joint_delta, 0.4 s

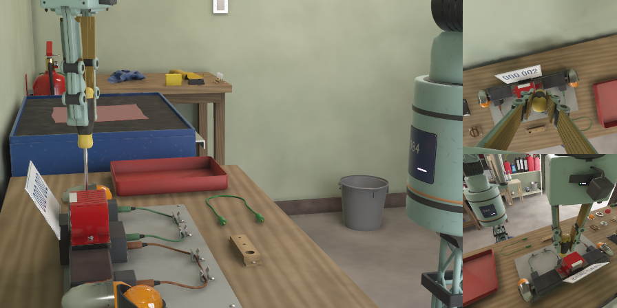R joints -18 48 77 0 55 -142, 909 282 245, 1 0 -100, -34 -94 0, 32. Torso joints 265. Camera 909 1420 434, -21 -95 -23, -98 22 0

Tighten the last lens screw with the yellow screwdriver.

R500503502500495500468
